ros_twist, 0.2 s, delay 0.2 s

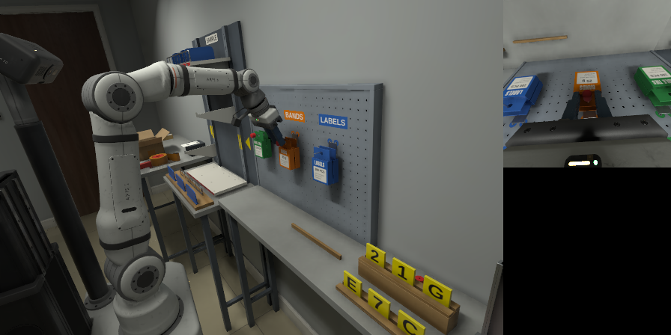R 562 176 293, 43 5 -90, -13 99 -1, 28. Base. Camera 170 -624 543, 32 88 -35, 92 -38 -13

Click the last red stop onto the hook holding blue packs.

twist: {linear: {x: -0.052, y: -0.122, z: 0.018}, angular: {x: 0.02, y: -0.02, z: 0.00}}
gripper: {position: 0.042}
cmd_vel: {linear: {x: 0.000, y: 0.000}, angular: {z: 0.00}}
